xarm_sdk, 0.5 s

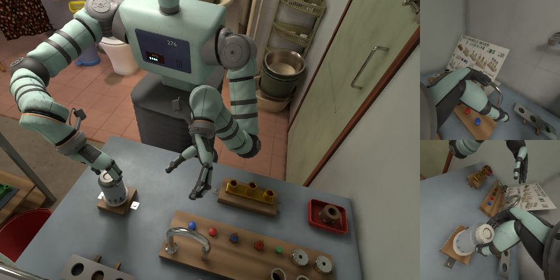R 540 32 140, 0 -1 -100, 7 100 -1, 47, tips 13 10 105, 18 69 106, 3 69 105. L 530 239 225, 72 -39 -57, -47 -88 0, 74, tips 12 4 105, 18 -82 105, 3 -83 105. Base. Camera 788 353 689, -65 -15 -75, -32 94 9
right.set_servo_cartesian([539.7, 32.3, 140.3, -179.6, 0.0, 176.1])
right.set_gripper_position(492)
right.move_thumb(12.8, 9.7, 104.5)
right.move_index(17.8, 68.9, 105.6)
right.move_middle(2.9, 68.9, 104.8)
left.set_servo_cartesian([530.4, 239.1, 224.5, 180.0, -55.0, -28.3])
left.set_gripper_position(782)
left.move_thumb(12.3, 4.2, 104.5)
left.move_index(18.0, -82.4, 105.3)
left.move_middle(3.2, -82.5, 105.5)
base.move(0.0, 0.0, 0.0)

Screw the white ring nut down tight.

right.set_servo_cartesian([540.1, 34.9, 140.5, -180.1, 0.1, 221.9])
right.set_gripper_position(328)
right.move_thumb(12.9, 17.1, 104.6)
right.move_index(17.8, 62.1, 105.7)
right.move_middle(3.7, 59.8, 105.7)
left.set_servo_cartesian([530.4, 240.4, 224.1, 179.9, -55.0, -28.3])
left.set_gripper_position(779)
left.move_thumb(12.4, 3.6, 104.5)
left.move_index(17.9, -81.9, 105.3)
left.move_middle(3.2, -82.7, 105.5)
